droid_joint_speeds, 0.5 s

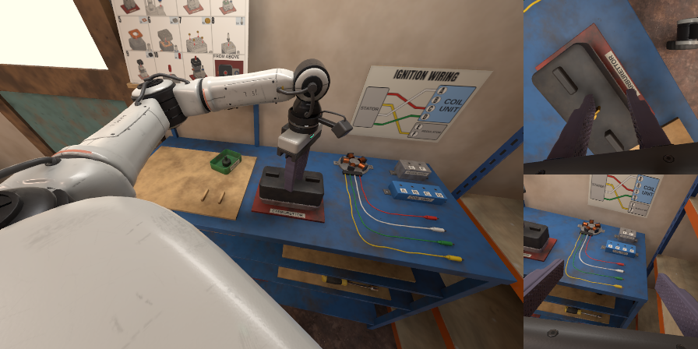R joints 24 66 33 140 -82 88 17, 382 -254 358, 73 47 -50, 57 -82 5, 128. L joints 89 48 -80 103 -89 99 -30, 460 229 132, 1 0 -100, -100 -9 -1, 44. Torso joints 366. Base. Head 42 43. Camera 132 56 491, 54 49 -68, 67 -74 0

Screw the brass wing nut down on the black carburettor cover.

[0.00, 0.00, -0.01, 0.00, 0.00, 0.00, -0.01, 0.00, -0.02, 0.18, 0.02, 0.06, 0.00, 0.02, 0.02, 0.66, 0.000, 0.000, 0.000, 0.000, 0.00, 0.00]
